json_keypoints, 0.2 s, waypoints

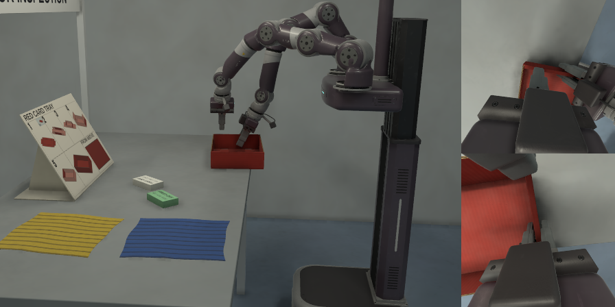R 472 -126 32, 43 -6 -90, 12 -99 12, 16. L 547 -107 103, 5 -31 -95, -99 -13 0, 0. Base. Camera 266 2083 580, 11 -96 -26, -99 -11 1
{"right": {"points": [419.9, -118.9, 139.9, 469.5, -108.1, 29.7, 473.9, -143.4, 34.0]}, "left": {"points": [541.2, -70.2, 216.6, 536.8, -108.7, 102.7, 556.6, -106.1, 102.7]}, "base": [0.0, 0.0, 0.000]}

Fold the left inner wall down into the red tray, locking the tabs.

{"right": {"points": [418.7, -116.7, 134.9, 468.8, -111.9, 25.0, 472.5, -141.4, 29.5]}, "left": {"points": [541.3, -69.1, 215.5, 537.0, -108.1, 101.7, 556.8, -105.5, 101.8]}, "base": [0.2, 0.0, 0.000]}
